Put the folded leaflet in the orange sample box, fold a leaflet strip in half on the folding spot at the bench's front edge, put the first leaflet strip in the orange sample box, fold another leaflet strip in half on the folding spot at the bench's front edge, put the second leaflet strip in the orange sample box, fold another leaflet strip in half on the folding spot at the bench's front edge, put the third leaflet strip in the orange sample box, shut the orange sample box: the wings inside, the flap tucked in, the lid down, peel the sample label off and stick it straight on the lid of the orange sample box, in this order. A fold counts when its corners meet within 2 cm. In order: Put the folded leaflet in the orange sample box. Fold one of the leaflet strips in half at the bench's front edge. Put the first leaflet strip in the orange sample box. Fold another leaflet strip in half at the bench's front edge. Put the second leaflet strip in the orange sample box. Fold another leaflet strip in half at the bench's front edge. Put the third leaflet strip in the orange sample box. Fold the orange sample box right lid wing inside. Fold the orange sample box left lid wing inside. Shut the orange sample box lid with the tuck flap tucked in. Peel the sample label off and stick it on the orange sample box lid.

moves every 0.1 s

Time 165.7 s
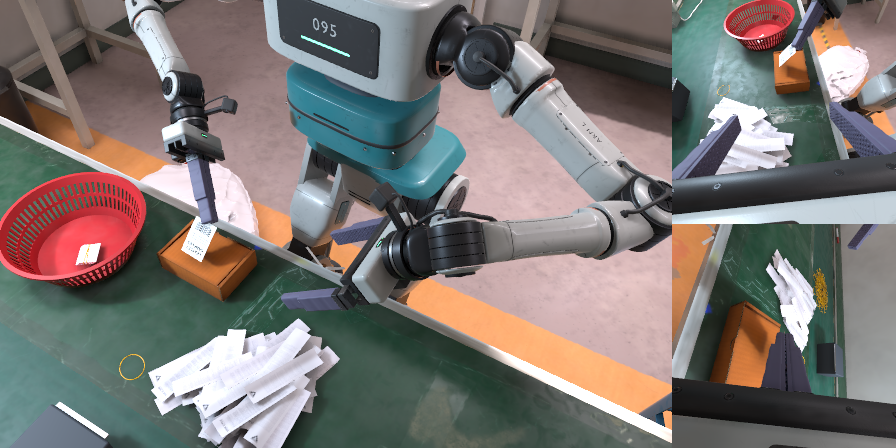C548 R445690422523549416466423446000e399640545 L494671381434565538550500587128e607642381

hold
hold
R499508499499498499500 L490505506499500498460
R499516498499496497500e502507500 L479512513497500495460
R500518500 L468517519496500492460
R502515503 L463519522495500491500
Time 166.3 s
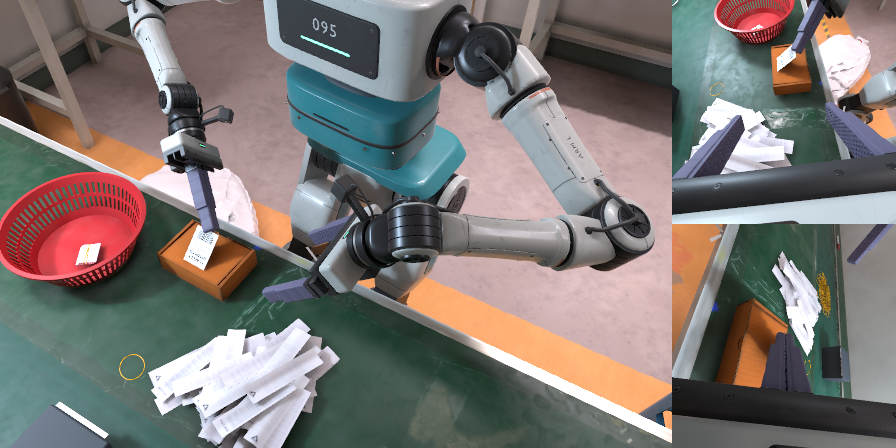C548 R445696422527548416466424445000e399642545 L483676387440572536550499586107e597648377

R503514505e507511505 L461520524494501490460
R503513505e508512506 L461520524493501490460
R502513504e507510505 L461520524493500490460
R501511503e505507503 L461520523494500490460
R501507502e503504502 L461520523494501491460
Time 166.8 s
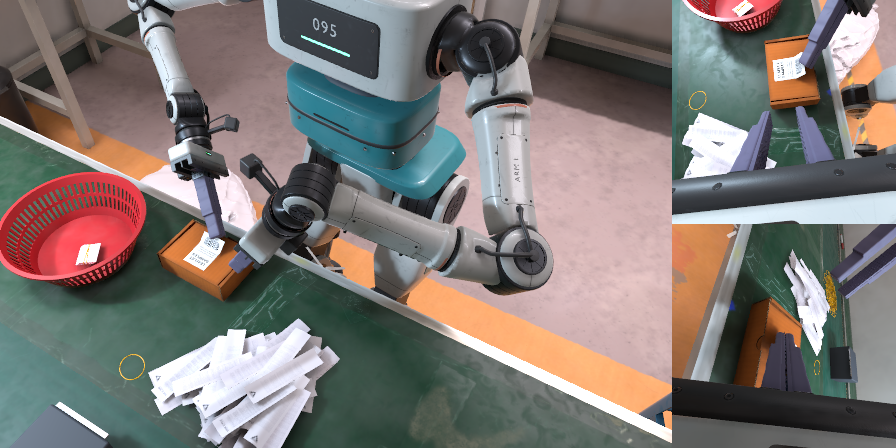C548 R447703424527548416466424445000e403647547 L461688400456586527552499586025e564656371

Re501502500 L462520524494501491465
L462520524494500491500
L462520523494500491500
L466520521495500493500
R500500500 L472520518497500496500
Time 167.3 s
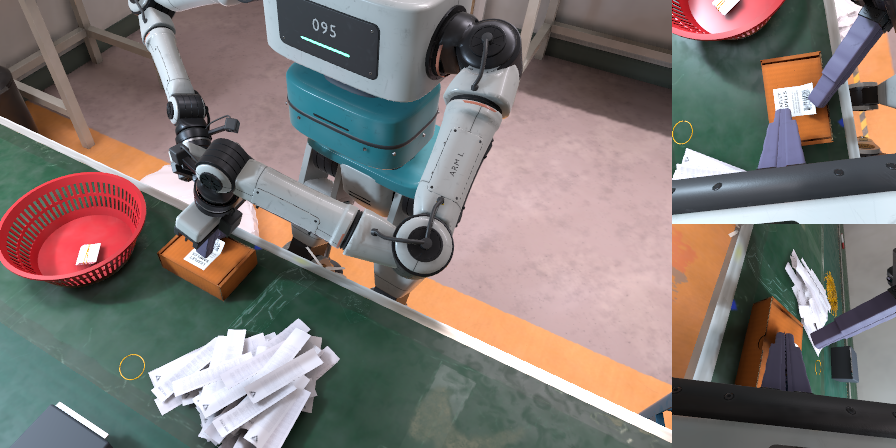C548 R446703424527548416466424445000e403648547 L443698412470594519552499585000e532655378

L479520513
L486519509
L493516504
L497512501
L500506500
